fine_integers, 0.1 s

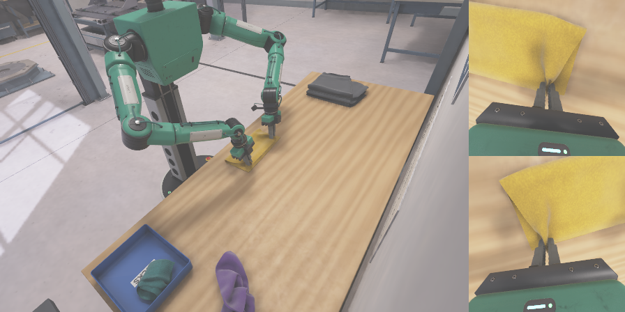R 587 -100 832, 15 18 -97, 0 98 19, 7. L 575 121 831, 15 -18 -97, 1 98 -18, 7. Base. Camera 1137 -764 1646, -52 54 -67, 78 62 -10
58746,-9999,83201,279,29828,2789,694,57485,12097,83130,-89,29763,-2662,707,0,0,0

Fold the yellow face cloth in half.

58798,-10235,83159,292,29982,2679,994,57462,12356,83089,-42,29907,-2669,1007,-13,16,0
